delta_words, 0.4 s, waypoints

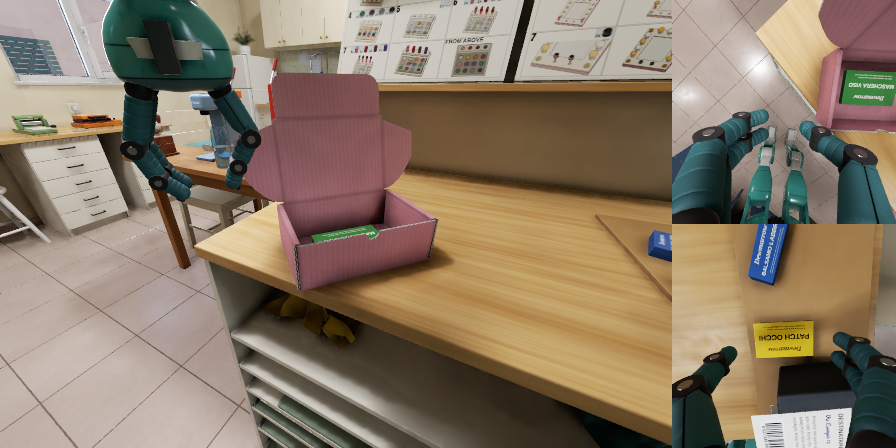R 503 168 235, 9 98 15, 88 0 -48, 106, tips 0 -62 145, 12 61 146, -12 61 147. L -140 85 265, -5 99 13, 94 0 34, 34, tips 0 26 146, 12 -25 147, -12 -25 147. Base. Head -13 28. Camera 1067, 0 47 88, 100 0 0

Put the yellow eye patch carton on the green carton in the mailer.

R down 20 away 1 tipaway 0 open 1t500499500i500500500m500500500 L right 0 close 1t500501500i500500500m500500500 B500500500 E500500
